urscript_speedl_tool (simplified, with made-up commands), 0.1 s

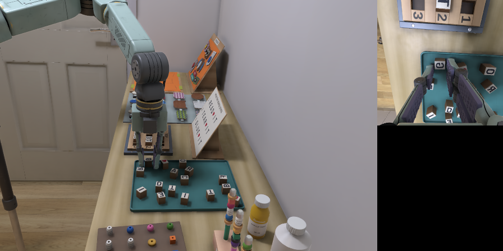R -75 460 722, 0 100 0, 99 0 14, 24. Base. Camera 493, 3 44 90, 100 -6 0

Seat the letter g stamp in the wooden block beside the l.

speedl(in_tool([0.000, 0.000, 0.000, 0.00, 0.00, 0.00]), a=5)
rq_move(234)
set_base([0.000, 0.000, 0.00])
